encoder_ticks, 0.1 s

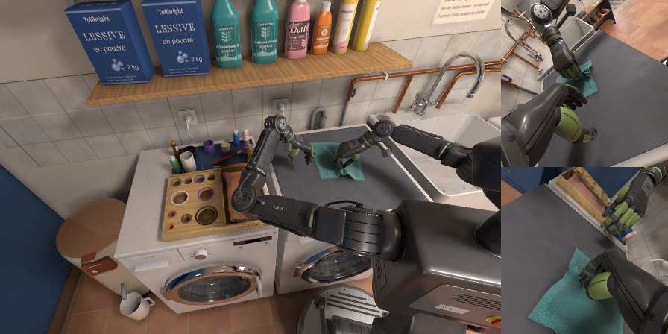R joints 84 -8 -89 49 111 -60 -55, 503 184 45, 7 2 -100, -23 97 0, 0, tips 16 46 121, 18 62 126, 4 58 126, -13 53 122, -28 55 110. L joints 36 66 -17 95 101 -89 -50, 434 371 98, -1 -1 -100, -39 92 0, 54, tips 15 -12 124, 21 -81 126, 4 -82 125, -13 -82 122, -28 -84 109. Torso joints 381. Base. Camera -276 375 788, 67 20 -72, 24 -97 -5
3001,1959,1041,2608,3310,1363,1418,0,16,46,121,18,62,126,4,58,126,-13,53,122,-28,55,110,2456,2803,1856,3123,3200,1038,1482,54,15,-12,124,21,-81,126,4,-82,125,-13,-82,122,-28,-84,109,381,0,0,2048

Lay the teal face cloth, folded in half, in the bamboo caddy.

3001,1978,1038,2644,3305,1367,1431,0,20,71,107,20,40,117,5,48,121,-13,53,122,-27,55,110,2476,2785,1843,3119,3186,1033,1492,55,15,-12,124,21,-82,125,4,-82,125,-13,-83,122,-28,-84,109,381,0,0,2048
